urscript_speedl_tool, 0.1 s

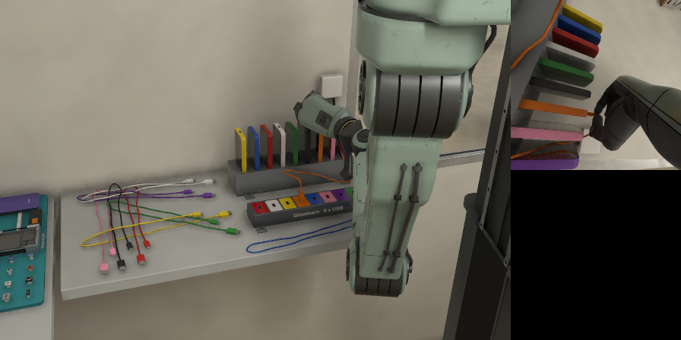R 155 575 1404, 13 15 98, -92 -35 18, 0, tips 20 46 127, 25 66 128, 8 52 83, -14 49 75. Camera 1612, 0 47 88, 100 1 0

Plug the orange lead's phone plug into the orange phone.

speedl(in_tool([-0.012, 0.004, -0.015, 0.00, 0.00, 0.00]), a=5)
rq_move(231)
set_thumb([0.000, 0.000, 0.000])
set_index([0.000, 0.000, 0.000])
set_middle([0.000, -0.001, 0.011])
set_ring([0.000, 0.000, 0.000])
